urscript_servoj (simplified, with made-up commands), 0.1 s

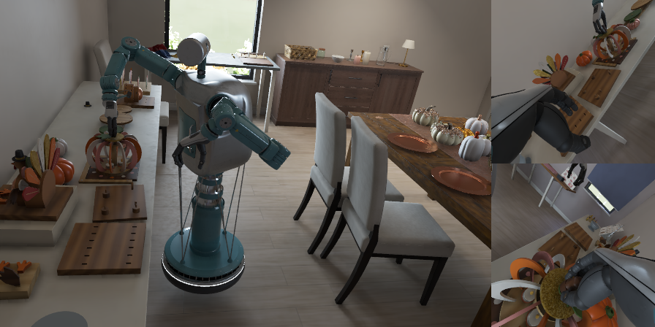R joints 133 42 -131 116 121 -29 -21, 452 -110 195, 0 0 -100, 30 95 0, 19, tips 15 29 124, 24 62 125, 6 63 125. L joints 144 114 -99 119 107 -92 -22, 319 456 282, 0 0 -100, -82 57 0, 52, tips 15 -13 124, 24 -80 126, 7 -80 126. Torso joints 264. Base. Camera 829 1598 907, -49 -76 -43, -86 50 11
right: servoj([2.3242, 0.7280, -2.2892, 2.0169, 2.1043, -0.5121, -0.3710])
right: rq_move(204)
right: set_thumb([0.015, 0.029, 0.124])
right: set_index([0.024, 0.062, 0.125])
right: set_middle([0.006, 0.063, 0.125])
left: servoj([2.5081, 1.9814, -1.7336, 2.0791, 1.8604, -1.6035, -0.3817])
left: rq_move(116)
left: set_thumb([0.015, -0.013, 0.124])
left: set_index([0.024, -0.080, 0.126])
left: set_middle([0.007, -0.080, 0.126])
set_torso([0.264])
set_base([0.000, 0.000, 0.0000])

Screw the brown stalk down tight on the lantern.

right: servoj([2.5503, 0.5775, -2.5554, 2.1267, 1.9069, -0.2564, 0.1334])
right: rq_move(244)
right: set_thumb([0.016, 0.039, 0.122])
right: set_index([0.023, 0.056, 0.123])
right: set_middle([0.006, 0.058, 0.124])
left: servoj([2.5102, 1.9781, -1.7275, 2.0798, 1.8635, -1.6080, -0.3767])
left: rq_move(115)
set_torso([0.262])
set_base([0.000, 0.000, -0.0001])
